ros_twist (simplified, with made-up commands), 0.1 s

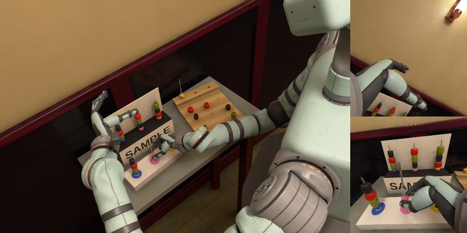R 500 27 66, 49 58 -65, 77 -64 0, 5, tips 14 27 104, 13 52 105, 6 38 52. L 487 116 402, -7 -100 -4, -98 8 -19, 81, tips 13 10 103, 18 -89 104, 3 -89 105. Camera 17 538 962, 40 -56 -72, -87 -47 -12

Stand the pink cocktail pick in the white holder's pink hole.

right_twist: {linear: {x: -0.003, y: 0.001, z: -0.019}, angular: {x: 0.00, y: 0.00, z: 0.00}}
right_gripper: {position: 0.000}
right_thumb: {thumb_x: 0.000, thumb_y: 0.000, thumb_z: 0.000}
right_index: {index_x: 0.000, index_y: 0.000, index_z: 0.000}
right_middle: {middle_x: 0.000, middle_y: 0.000, middle_z: 0.000}
left_twist: {linear: {x: 0.000, y: 0.000, z: 0.000}, angular: {x: 0.00, y: 0.00, z: 0.00}}
left_gripper: {position: 0.081}
left_thumb: {thumb_x: 0.000, thumb_y: 0.000, thumb_z: 0.000}
left_index: {index_x: 0.000, index_y: 0.000, index_z: 0.000}
left_middle: {middle_x: 0.000, middle_y: 0.000, middle_z: 0.000}
